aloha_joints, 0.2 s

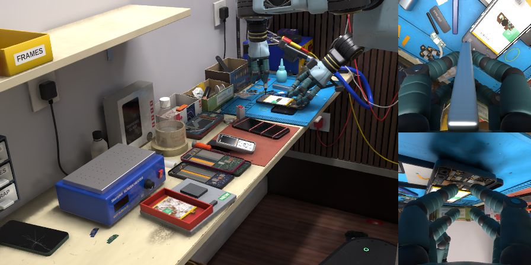R joints 33 47 -85 123 1 -49 -36, 377 -26 44, 54 46 -70, -65 76 0, 14, tips 19 -15 131, 19 15 131, -19 15 131, -19 -14 131. L joints 80 2 -104 58 -90 71 -162, 521 -15 76, 0 -3 -100, -78 62 -2, 7, tips 19 13 130, 19 -10 131, -19 -5 130, -19 6 130. Torso joints 695. Base. Camera -528 1255 645, 66 -62 -42, -70 -71 -5
[1.397, 0.039, -1.819, 1.011, -1.572, 1.236, -2.820, 0.06, 0.019, 0.013, 0.130, 0.019, -0.010, 0.131, -0.019, -0.005, 0.130, -0.019, 0.006, 0.130, 0.567, 0.813, -1.476, 2.146, 0.022, -0.849, -0.627, 0.12, 0.019, -0.015, 0.131, 0.019, 0.015, 0.131, -0.019, 0.015, 0.131, -0.019, -0.014, 0.131, 0.695, 0.000, 0.000, 0.000]

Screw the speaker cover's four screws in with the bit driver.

[1.396, 0.019, -1.818, 0.981, -1.571, 1.243, -3.006, 0.00, 0.019, -0.003, 0.123, 0.018, 0.014, 0.117, -0.019, 0.015, 0.118, -0.019, -0.016, 0.118, 0.564, 0.807, -1.478, 2.128, 0.020, -0.841, -0.625, 0.17, 0.020, -0.016, 0.132, 0.019, 0.020, 0.133, -0.019, 0.015, 0.131, -0.019, -0.015, 0.131, 0.694, 0.000, 0.000, 0.000]
